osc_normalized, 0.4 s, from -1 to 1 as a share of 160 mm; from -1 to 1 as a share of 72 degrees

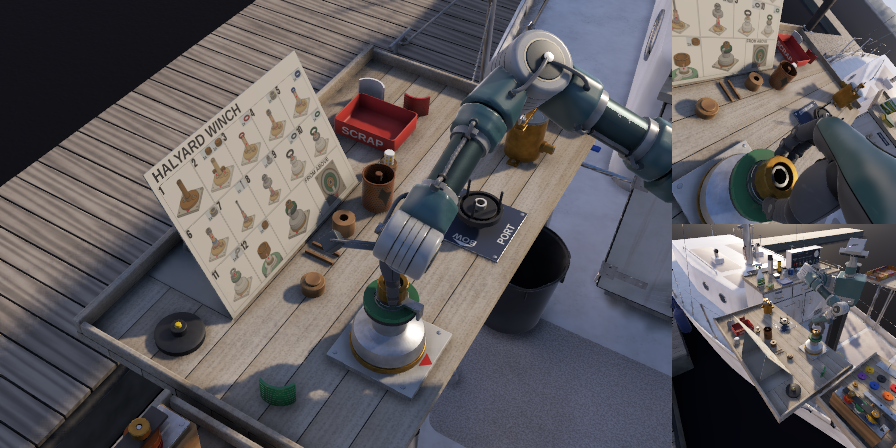R 531 -75 163, -1 1 -100, -6 -100 -1, 43, tips 14 15 125, 24 74 126, 6 73 126, -10 43 56, -22 42 51. Base. Camera 584 729 1094, 3 -70 -71, -100 -6 1

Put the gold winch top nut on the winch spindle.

[0.007, -0.006, 0.000, 0.006, -0.002, 0.372, -0.16, 0.000, -0.036, 0.001, 0.001, 0.053, -0.002, 0.000, 0.057, -0.001, 0.001, -0.011, 0.020, -0.004, -0.007, 0.011, 0.000, 0.000, 0.000]
